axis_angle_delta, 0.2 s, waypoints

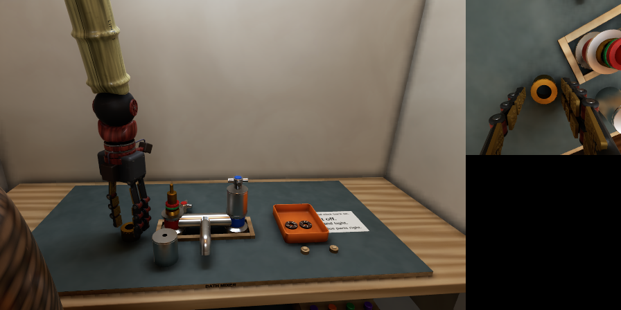R 545 32 56, 0 0 -100, -22 -97 0, 58. Base. Camera -3 -287 448, 93 12 -34, 14 -99 3

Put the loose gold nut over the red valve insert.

position: 0.1 -0.1 -2.0; rotation: 0.07 -0.99 -0.14 0.1
base: 0.0 0.0 0.0
